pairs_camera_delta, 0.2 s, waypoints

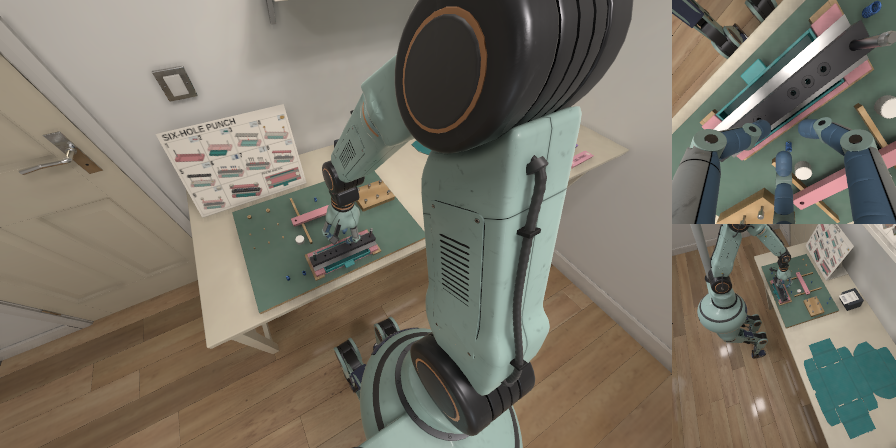R 21 35 698, 2 58 81, -71 -56 42, 33, tips 0 -24 147, 22 13 147, -21 12 147. Base. Head -26 56. Camera 1469, 0 -56 -83

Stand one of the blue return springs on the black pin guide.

position x=+3 y=-15 z=+9 rotation rx=+0.0 ry=-9.4 rz=-13.0 grip=-12 thumb thumb_x=+0 thumb_y=+5 thumb_z=+0 index index_x=-4 index_y=-2 index_z=+0 middle middle_x=+4 middle_y=-2 middle_z=+0 | base forward=+0 left=+0 turn_left=+0.0
